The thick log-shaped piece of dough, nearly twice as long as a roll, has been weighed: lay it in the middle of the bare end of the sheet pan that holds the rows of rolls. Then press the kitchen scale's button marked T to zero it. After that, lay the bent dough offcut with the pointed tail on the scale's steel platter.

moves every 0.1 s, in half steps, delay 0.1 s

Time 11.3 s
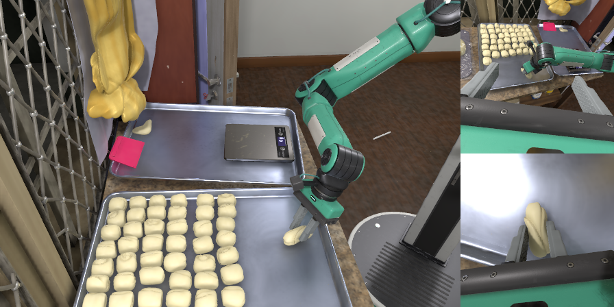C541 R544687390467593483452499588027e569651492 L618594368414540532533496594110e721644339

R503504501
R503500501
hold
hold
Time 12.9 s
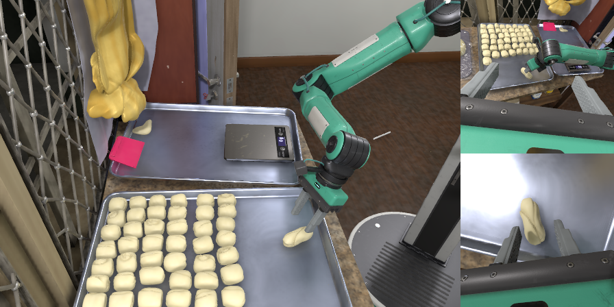C541 R546680394466592484458500591049e567648495 L618594368414540532533496594110e721644339

R508478604501520497487
R507490614501520497500
R505492615501518497493
R506494613501518497500
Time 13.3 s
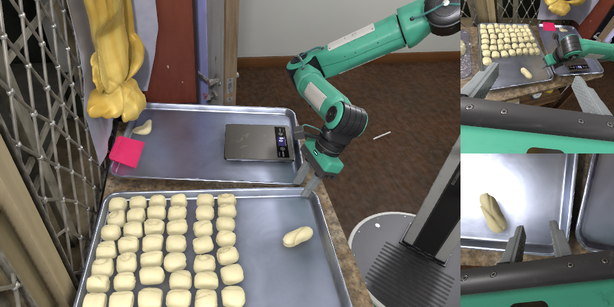C541 R548673419464593489474501596029e563641513 L618594368414540532533496594110e721644339

R505494611501518497494
R506494613502516499500
R506494613502514499493
R507494612501512497500
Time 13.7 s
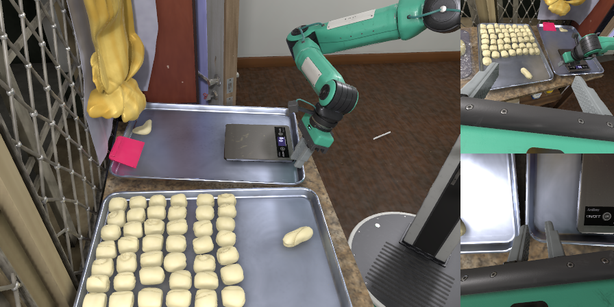C541 R548672443464593494486501599016e564628537 L618594368414540532533496594110e721644339

R506492610501512497494
R506492601502510499500
R508492591502508499500
R508492591501508497497e508306498
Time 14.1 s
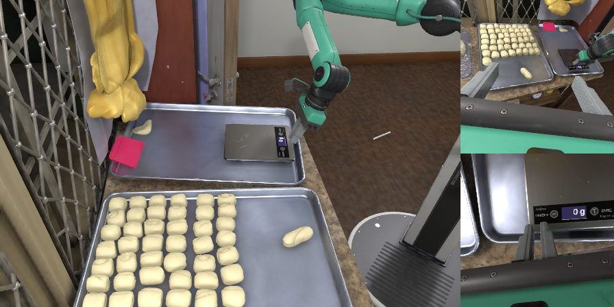C541 R548671466464593497494501600010e565595555 L618594369414540532533496594110e721644339

R504490602501510497500e526324493
R504490602501510497495e535360493
R507492585501508497500e532402492
R507494555502506499500
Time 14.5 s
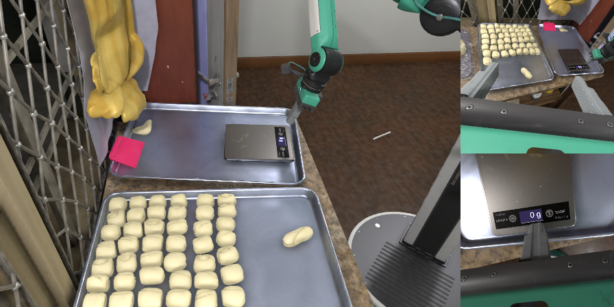C541 R548670484465594499500501600000e569556554 L618594368414540532533496594110e721644339

R503496523
hold
R503498501
hold
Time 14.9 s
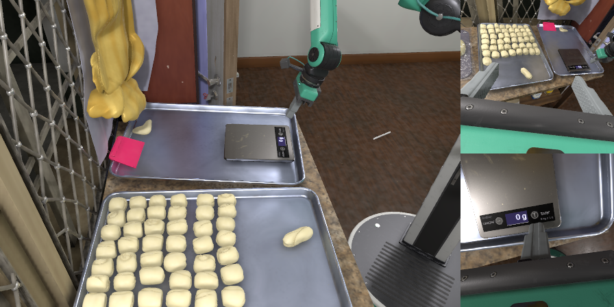C541 R549670492465594501503500600000e572549554 L617594368414540532533496594110e721644339

R497510499
R484536495
R477552494
R475554495
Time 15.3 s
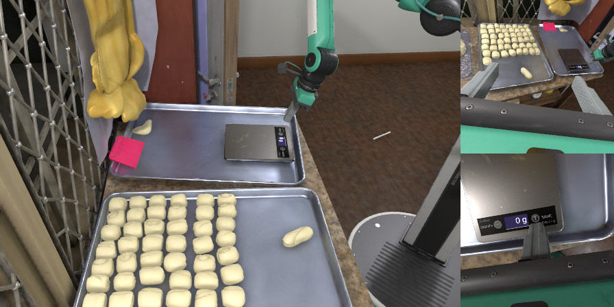C541 R546675491466594501503500600000e571553554 L618594368414540532533496594110e721644338

R482544496
R490530498
R496520500
R500518500 L504498500
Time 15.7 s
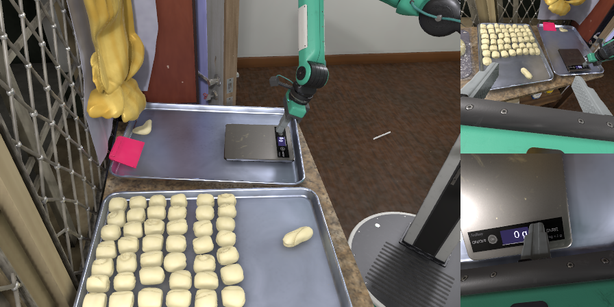C541 R542684490466594501503500600000e567565555 L618594368414540532533496594110e721644338

R500514500
R500506500
hold
hold
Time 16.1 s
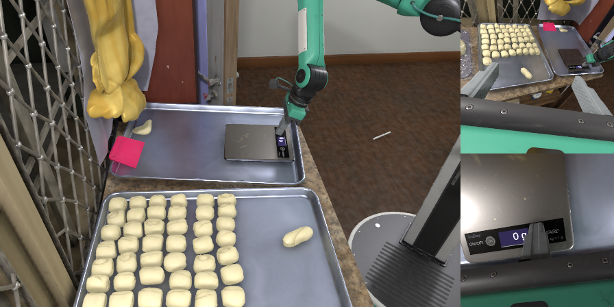C541 R542686490465594501503500600000e567568556 L618594368414540532533496594110e721644339

R485484501498498505500
R467462502498496510510
R442452506499496514508
R420456511499496519508e505468493
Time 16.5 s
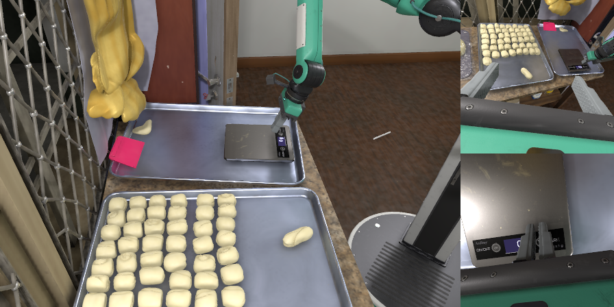C541 R536681490461592500501500600009e567565555 L617594368414540532533496594110e721644339

R404474515499494519500
R398492516500494518513
R393498516499496519500
R395498515499496519508
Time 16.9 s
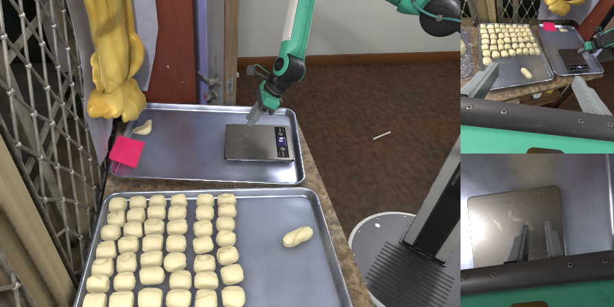C541 R514677493449586498497501600023e568562555 L618594368414540532533496594110e721644338

R395498515500494521500
R397498514500494518508
R398496516500496516500
R398498516500498513508
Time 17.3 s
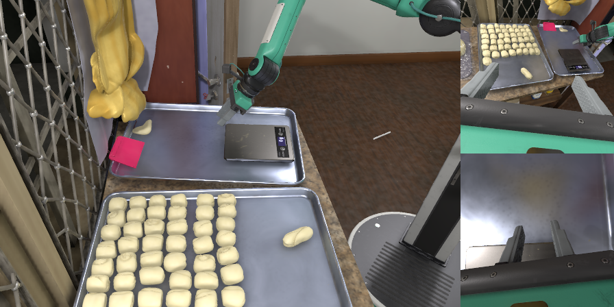C541 R490677496438579495493501600039e567570556 L618594368414540532533496594110e721644338

R397498514499498512500
R397498514499496512509
R397496514499496512500
R401496514499498512504
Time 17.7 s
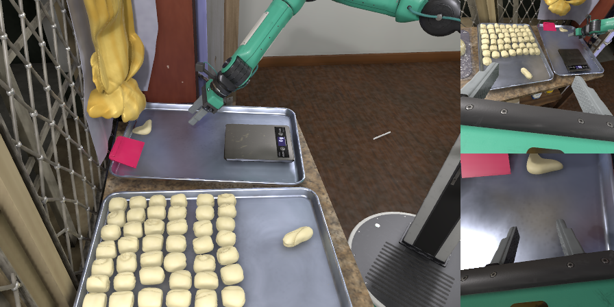C541 R467677500432573494491500600056e565585556 L617594368414540532533496594110e721644338

R418496512498498510500
R438498508499498507500
R468496504
hold
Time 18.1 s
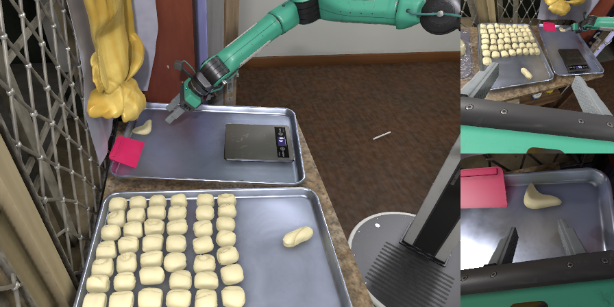C541 R451678502429570492490501599060e564602552 L617594368414540532533496594110e721644338

R503496501
R503496501501500502500
hold
R504498498
